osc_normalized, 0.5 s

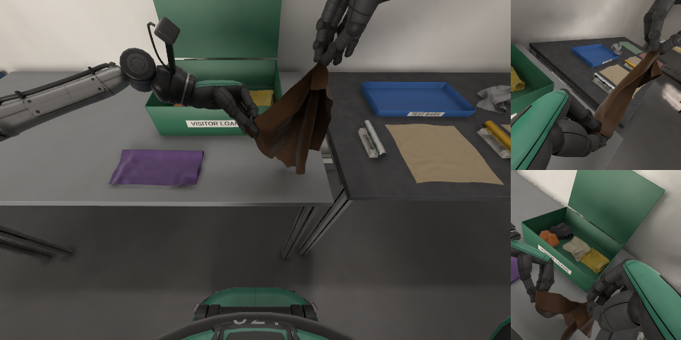R 459 -110 336, -8 25 -97, 97 26 -1, 0, tips 16 44 122, 21 57 125, 4 54 123, -13 52 122, -28 54 109. L 449 -2 207, -51 -66 -55, -82 57 6, 0, tips 14 -39 126, 20 -51 126, 5 -49 126, -13 -47 122, -27 -48 109. Base. Head 0 46. Camera 139 0 474, 59 0 -81, 0 -100 0

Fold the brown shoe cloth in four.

[0.006, -0.088, -0.103, 0.255, 0.072, 0.000, 1.00, 0.000, 0.000, 0.000, 0.000, 0.000, 0.000, 0.000, 0.000, 0.000, 0.000, 0.000, 0.000, 0.000, 0.000, 0.000, 0.020, 0.104, 0.188, 0.343, -0.160, -0.075, 1.00, 0.000, 0.000, 0.000, 0.000, 0.000, 0.000, 0.000, 0.000, 0.000, 0.000, 0.000, 0.000, 0.000, 0.000, 0.000, 0.000, 0.000, 0.000, 0.000, 0.000]
